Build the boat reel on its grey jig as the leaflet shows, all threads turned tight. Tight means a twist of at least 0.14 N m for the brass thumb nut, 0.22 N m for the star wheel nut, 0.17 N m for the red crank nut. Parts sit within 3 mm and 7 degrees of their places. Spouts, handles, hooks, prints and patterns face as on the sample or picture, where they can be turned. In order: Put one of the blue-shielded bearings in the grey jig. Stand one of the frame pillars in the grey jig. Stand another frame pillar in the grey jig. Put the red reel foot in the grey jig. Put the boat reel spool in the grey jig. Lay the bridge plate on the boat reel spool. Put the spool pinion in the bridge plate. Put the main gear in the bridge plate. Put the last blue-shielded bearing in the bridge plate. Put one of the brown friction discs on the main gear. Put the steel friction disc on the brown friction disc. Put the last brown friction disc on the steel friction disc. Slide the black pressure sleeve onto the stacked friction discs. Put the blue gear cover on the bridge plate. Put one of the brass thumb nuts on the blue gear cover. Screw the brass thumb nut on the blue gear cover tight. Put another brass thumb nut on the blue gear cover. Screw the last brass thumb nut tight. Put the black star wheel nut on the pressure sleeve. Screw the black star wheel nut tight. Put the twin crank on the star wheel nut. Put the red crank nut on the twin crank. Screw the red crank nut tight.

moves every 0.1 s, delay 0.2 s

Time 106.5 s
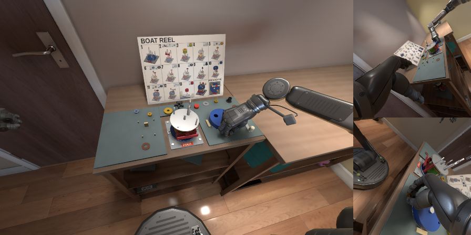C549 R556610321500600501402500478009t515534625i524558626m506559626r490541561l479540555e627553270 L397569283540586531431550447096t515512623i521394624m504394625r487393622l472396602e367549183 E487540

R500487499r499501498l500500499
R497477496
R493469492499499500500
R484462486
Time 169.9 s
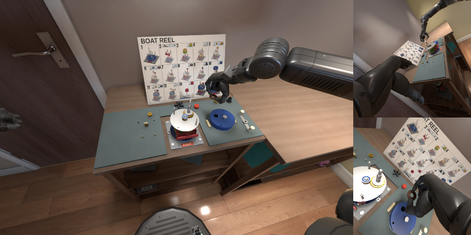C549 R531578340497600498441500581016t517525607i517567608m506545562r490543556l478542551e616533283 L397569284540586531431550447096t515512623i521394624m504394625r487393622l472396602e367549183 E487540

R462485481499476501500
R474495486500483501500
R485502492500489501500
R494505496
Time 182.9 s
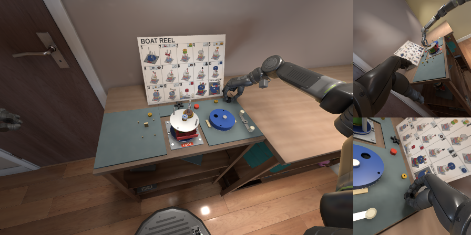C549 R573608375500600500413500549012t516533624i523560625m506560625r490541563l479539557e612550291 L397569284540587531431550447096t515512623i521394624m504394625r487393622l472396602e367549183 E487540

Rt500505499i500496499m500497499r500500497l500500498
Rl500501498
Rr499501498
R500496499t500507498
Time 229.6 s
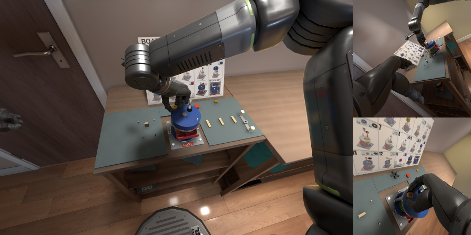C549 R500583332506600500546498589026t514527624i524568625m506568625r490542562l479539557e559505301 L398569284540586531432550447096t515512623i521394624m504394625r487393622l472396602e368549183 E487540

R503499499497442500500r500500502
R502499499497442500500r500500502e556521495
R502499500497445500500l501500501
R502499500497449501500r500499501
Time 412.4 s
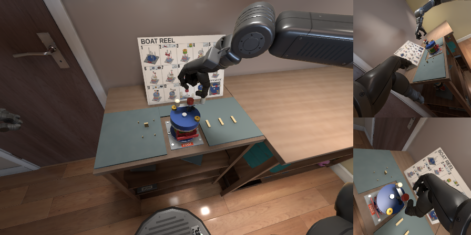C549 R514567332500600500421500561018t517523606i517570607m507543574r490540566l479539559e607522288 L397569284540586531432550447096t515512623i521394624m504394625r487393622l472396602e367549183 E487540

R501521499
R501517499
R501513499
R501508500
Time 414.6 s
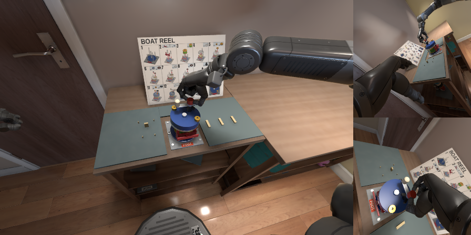C549 R514578332500600500419500558009t517529607i518564608m506543569r490540562l479540556e607525290 L397569284540586531431550447096t515512623i521394624m504394625r487393622l472396602e367549183 E487540

hold
R501500500500503500500m500500497r500501497l500501498
R501500500500507500500
R501500500500514500500e497490498
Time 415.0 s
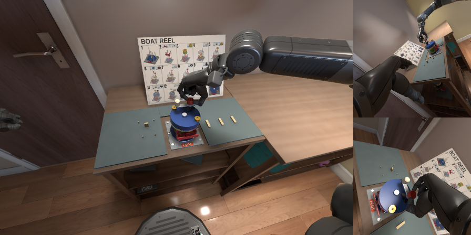C549 R514578332500600500419500559009t517529607i518563608m506543565r490540559l479540553e607525290 L397569284540586531431550447096t515512623i521394624m504394625r487393622l472396602e367549183 E487540

R501500500500520500500i505478485m500501499r500501499l500501499
R501500500500525500500
R501500499500527500500
R502500499501527500500m500501499r499501499
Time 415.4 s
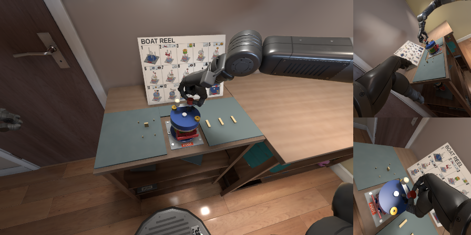C549 R514578332500600500431500573010t516529607i518564608m506544564r490541557l478541551e605521290 L397569284540586531431550447096t515512623i521394624m504394625r487393622l472396602e367549183 E487540

R502500499500527500500e484484504
R502500499500527500500
R502500499500528500500
R502500499500524500500
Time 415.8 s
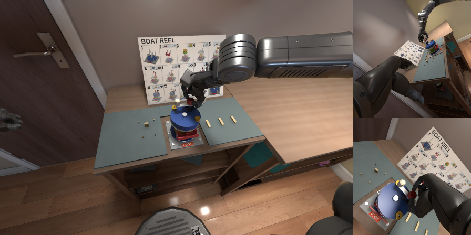C549 R514578332500600500465500594010t513529607i518564608m506545563r490542556l478542551e600516291 L397569284540586531431550447096t515512623i521394624m504394625r487393622l472396602e367549183 E487540

R502500499500518500500
R503500499499512500500
R502499499500499500500t509522487i504478486r500501500
hold
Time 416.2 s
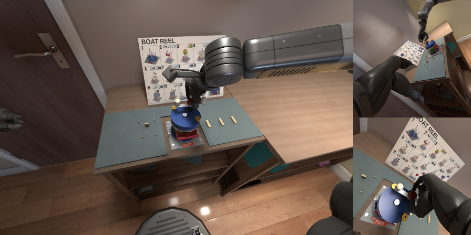C549 R514578332500600501487499599010t512530607i519564608m506545562r489542556l478542551e594513293 L397569284540586531432550447096t515512623i521394624m504394625r487393622l472396602e368549183 E487540

hold
hold
hold
Rt507520490i503480488
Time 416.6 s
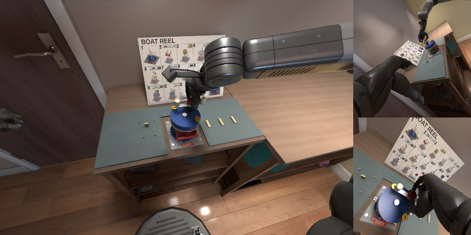C549 R514578332500600501484499599010t514529607i518564608m506545562r490543556l478542551e595513293 L397569284540586531431550447096t515512623i521394624m504394625r487393622l472396602e367549183 E487540

Rt503509496i501491496
Rt500499500i499500500
Ri499501500
Rt500498500i500502500
Rt500497500i500502500
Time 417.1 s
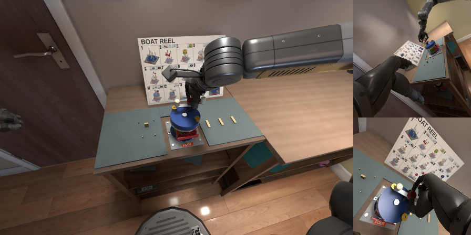C549 R514578332500600501485499599011t514529607i518564609m506545562r490543556l478542551e595513293 L397569284540586531431550447096t515512623i521394624m504394625r487393622l472396602e367549183 E487540

Rt499495500i499505499m500500501
Rt501494500i499507499m500499505r500498504l500499504
Rt502496499i499505499m500499506r500499503l500499503
Ri499502500m500500506r500498507l501498506
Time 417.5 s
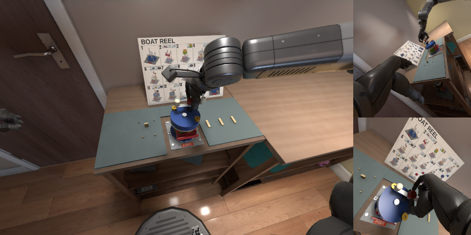C549 R514578332500600501485499599019t514523607i518570608m506545564r490542557l478541552e595513293 L397569284540586531431550447096t515512623i521394624m504394625r487393622l472396602e367549183 E487540

R501499500t502500500m500500506l501499504
R501491500m500499505r500499505l500500503
R501481500m500499504l500500502
R502471499r500500502
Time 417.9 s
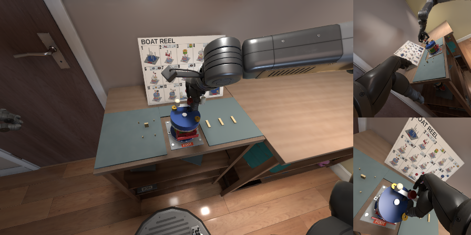C549 R514578332500600501485499599021t516522606i517572608m506544571r490540564l478539558e595513293 L397569284540586531432550447096t515512623i521394624m504394625r487393622l472396602e367549183 E487540

R505467498e505488488
R513468494
R524472489
R534480483
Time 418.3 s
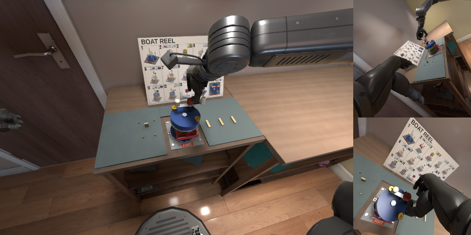C549 R516566331500600501485499599021t516522607i517572608m506543574r490540566l478539559e597509288 L397569284540586531432550447096t515512623i521394624m504394625r487393622l472396602e367549183 E487540

R540486481
R541489480e537525478
R539490481
R532493484
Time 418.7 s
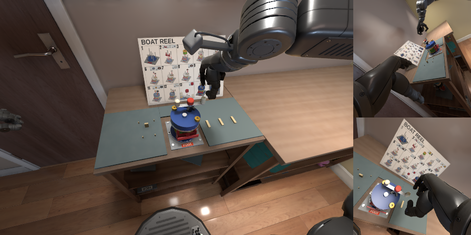C549 R527560326500600501485499599021t516522607i517572608m506543574r490540566l478539559e611515279 L397569284540586531432550447096t515512623i521394624m504394625r487393622l472396602e367549184 E487540

R524494489e519521489
R514497493
hold
hold
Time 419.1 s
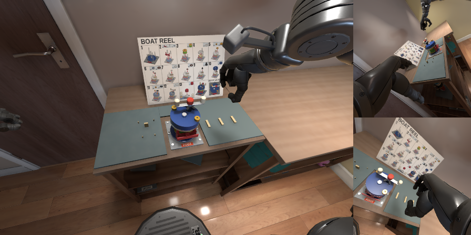C549 R539557320500600501485499599021t516522607i517572608m506543574r490540566l478539559e619524275 L397569284540586531431550447096t515512623i521394624m504394625r487393622l472396602e367549184 E487540

hold
hold
hold
hold
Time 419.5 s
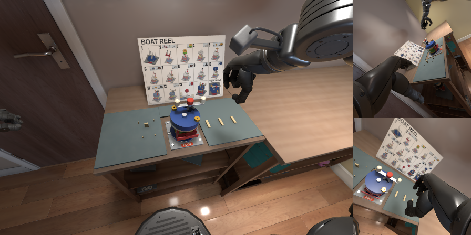C549 R539557319500600501485499599021t516522607i517572608m506543574r490540566l478539559e619524274 L397569284540586531431550447096t515512623i521394624m504394625r487393622l472396602e367549183 E487540

R500500501
hold
hold
hold
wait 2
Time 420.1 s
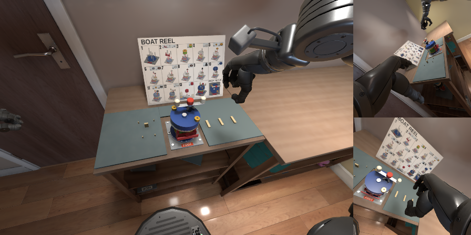C549 R539557320500600501485499599021t516522607i517572608m506543574r490540566l478539559e619524275 L397569284540586531431550447096t515512623i521394624m504394625r487393622l472396602e367549183 E487540

hold
hold
hold
hold
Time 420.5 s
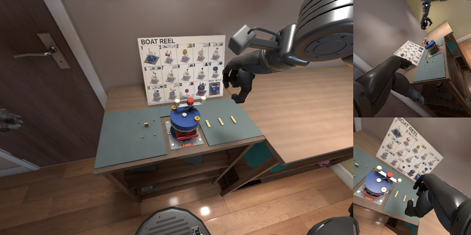C549 R539557320500600501485499599021t516522607i517572608m506543574r490540566l478539559e619524275 L397569284540586531431550447096t515512623i521394624m504394625r487393622l472396602e367549183 E487540

hold
hold
hold
hold
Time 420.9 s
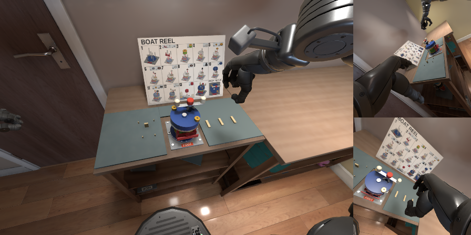C549 R539557320500600501485499599021t516522607i517572608m506543574r490540566l478539559e619524275 L397569284540586531431550447096t515512623i521394624m504394625r487393622l472396602e367549183 E487540

done
